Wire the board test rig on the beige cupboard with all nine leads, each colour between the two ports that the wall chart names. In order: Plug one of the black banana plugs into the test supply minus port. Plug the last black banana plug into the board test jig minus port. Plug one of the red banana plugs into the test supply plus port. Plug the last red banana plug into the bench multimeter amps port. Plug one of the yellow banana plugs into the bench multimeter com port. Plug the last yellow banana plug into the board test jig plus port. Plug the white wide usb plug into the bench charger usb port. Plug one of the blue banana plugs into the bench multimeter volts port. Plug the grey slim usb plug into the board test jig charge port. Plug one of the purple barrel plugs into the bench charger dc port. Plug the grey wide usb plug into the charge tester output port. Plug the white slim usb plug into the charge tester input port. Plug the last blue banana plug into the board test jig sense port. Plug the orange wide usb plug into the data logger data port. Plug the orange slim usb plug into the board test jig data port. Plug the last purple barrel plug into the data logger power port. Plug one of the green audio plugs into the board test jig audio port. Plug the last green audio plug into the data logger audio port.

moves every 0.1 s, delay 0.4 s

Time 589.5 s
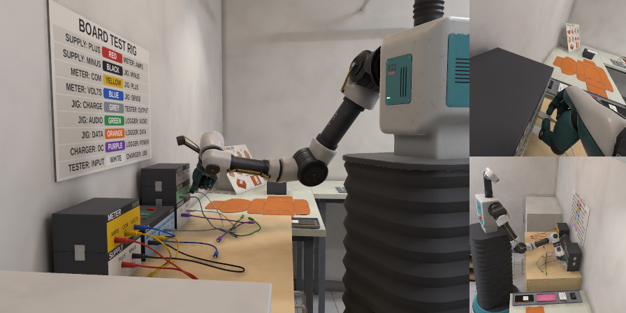C504 R464556581461592508514497599002t519534607i518557608m506545563r490543556l478542551e558530554

R497497500500500500500
R498500500502500508500
R498499500501500504500
R498496500499500494500
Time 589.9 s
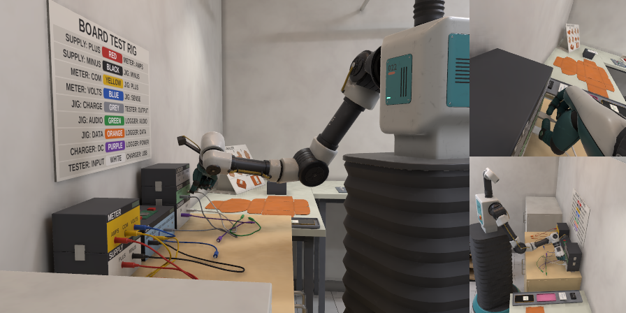C504 R464556581462592508514497599002t519534607i518557608m506545563r490543556l478542551e557530554

R498497500499500497500
R498500499501500506500
R498499499501500503500
R497496499499500494500
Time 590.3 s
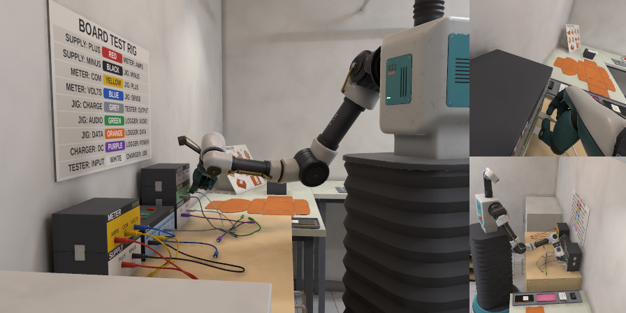C504 R463556582459591509514496599002t519534607i518557608m506545563r490543556l478542551e558531554

R497497500499500497500
R498500499501500506500
R498499499501500504500
R497497499499500495500
